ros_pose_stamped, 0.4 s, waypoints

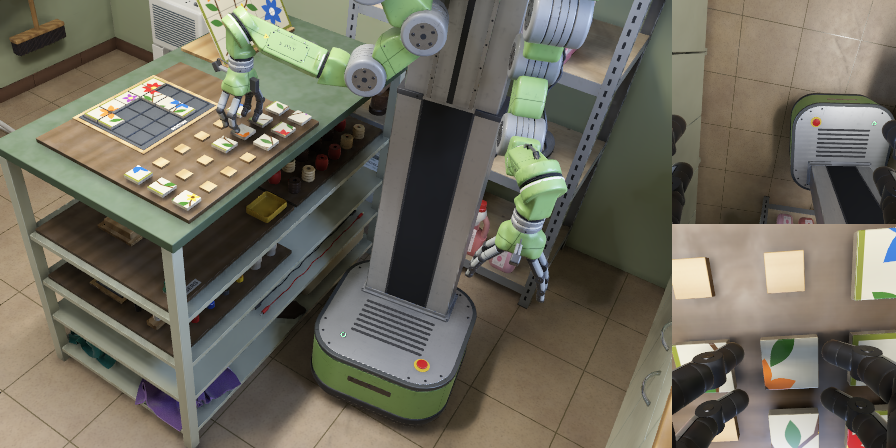R 149 -475 64, 1 -1 -100, -98 20 -1, 51, tips 18 -34 146, 18 33 146, -18 34 146, -18 -34 146. L 369 272 50, 0 0 -100, 0 -100 0, 126, tips 18 74 147, 18 -74 147, -18 -74 147, -18 74 147. Base. Camera 1449 265 1034, -71 -25 -66, -40 91 8
right_pose: {position: {x: 0.1489, y: -0.4746, z: 0.0640}, orientation: {x: -0.631, y: 0.776, z: -0.007, w: 0.002}}
right_gripper: {position: 0.0514}
right_thumb: {thumb_x: 0.0184, thumb_y: -0.0339, thumb_z: 0.1462}
right_index: {index_x: 0.0184, index_y: 0.0335, index_z: 0.1462}
right_middle: {middle_x: -0.0184, middle_y: 0.0338, middle_z: 0.1461}
right_ring: {ring_x: -0.0184, ring_y: -0.0339, ring_z: 0.1463}
left_pose: {position: {x: 0.3694, y: 0.2724, z: 0.0497}, orientation: {x: -1.000, y: 0.000, z: 0.001, w: 0.000}}
left_gripper: {position: 0.1261}
left_thumb: {thumb_x: 0.0184, thumb_y: 0.0740, thumb_z: 0.1466}
left_index: {index_x: 0.0184, index_y: -0.0741, index_z: 0.1465}
left_middle: {middle_x: -0.0184, middle_y: -0.0741, middle_z: 0.1465}
left_ring: {ring_x: -0.0184, ring_y: 0.0741, ring_z: 0.1465}
base: {forward: 0.0000, left: 0.0000, turn_left: 0.000}

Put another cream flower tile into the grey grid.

right_pose: {position: {x: 0.1460, y: -0.4683, z: 0.0606}, orientation: {x: -0.646, y: 0.763, z: 0.000, w: 0.002}}
right_thumb: {thumb_x: 0.0184, thumb_y: -0.0332, thumb_z: 0.1462}
right_index: {index_x: 0.0184, index_y: 0.0337, index_z: 0.1463}
right_middle: {middle_x: -0.0184, middle_y: 0.0340, middle_z: 0.1461}
right_ring: {ring_x: -0.0184, ring_y: -0.0341, ring_z: 0.1463}
left_pose: {position: {x: 0.3696, y: 0.2713, z: 0.0499}, orientation: {x: -1.000, y: 0.000, z: 0.001, w: 0.001}}
base: {forward: -0.0001, left: 0.0000, turn_left: 0.000}
